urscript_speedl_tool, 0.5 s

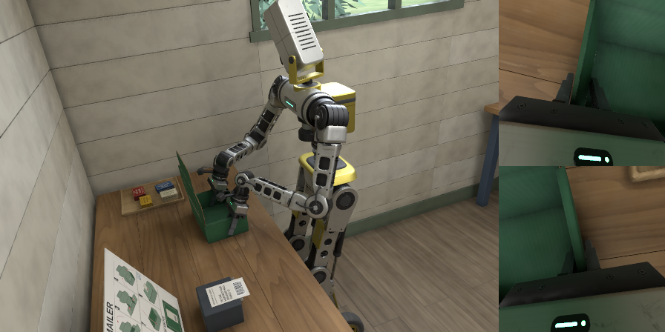R -261 870 1400, -41 91 -9, -37 -8 92, 14. L -169 863 1180, -39 90 -21, -37 6 93, 31. Base. Camera 892, -5 45 89, 99 10 0

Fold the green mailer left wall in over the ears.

speedl(in_tool([0.000, 0.000, 0.000, 0.00, 0.00, 0.00]), a=5) # right
rq_move(229) # right
speedl(in_tool([0.000, -0.014, 0.001, 0.03, -0.01, 0.02]), a=5) # left
rq_move(215) # left
set_base([0.000, 0.000, 0.000])
